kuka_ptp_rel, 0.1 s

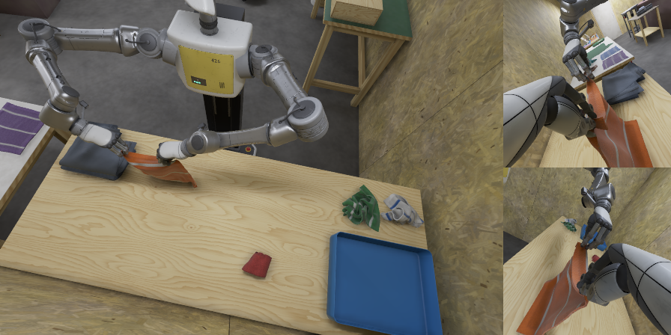R joints 47 90 -41 124 132 -49 -44, 496 -261 293, -1 26 -96, 20 95 26, 0, tips 19 49 132, 26 55 136, 7 60 135, -12 51 132. L joints 102 51 -109 126 36 -10 64, 496 -75 293, 0 -26 -96, -21 94 -26, 0, tips 18 -46 133, 26 -58 135, 5 -57 136, -11 -52 131. Torso joints 771. Base. Camera 874 257 1150, -43 0 -90, -17 98 8

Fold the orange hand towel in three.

R: PTP_REL {A1 0.00, A2 -2.01, A3 -0.71, A4 -1.89, A5 -1.37, A6 -0.45, A7 -0.43}
L: PTP_REL {A1 -0.68, A2 -0.90, A3 -0.64, A4 -2.24, A5 0.20, A6 1.39, A7 -0.96}
